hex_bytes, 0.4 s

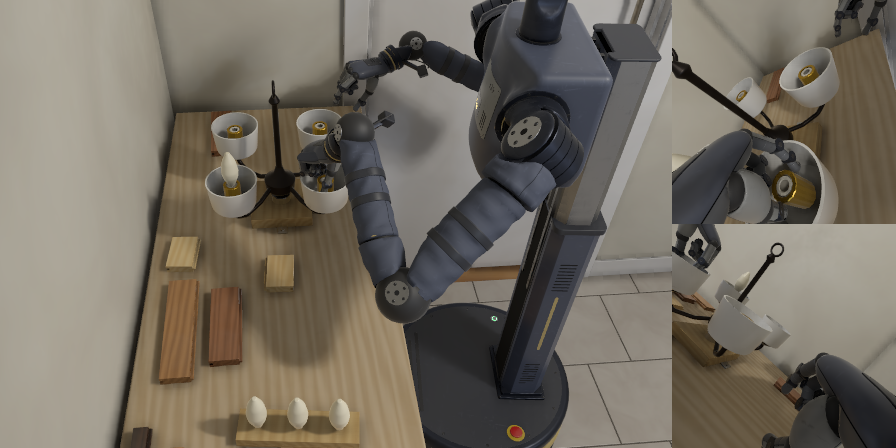R 32 932 1417, -48 85 -23, -77 -53 -36, 32, tips 15 14 124, 15 79 126, 6 44 74, -10 40 66, -21 39 60. L -19 899 1066, 0 100 0, 65 0 -76, 11, tips -4 -29 124, 33 -65 126, 7 -45 70, -10 -42 61, -21 -41 56. Base. Camera 1894, 0 69 72, 100 0 0

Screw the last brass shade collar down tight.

800800800800800800AA9800800800800800800800800800800800800800800800800800800800800800D1F8C27E67F874881F7F8800800800800800800800800800800800800
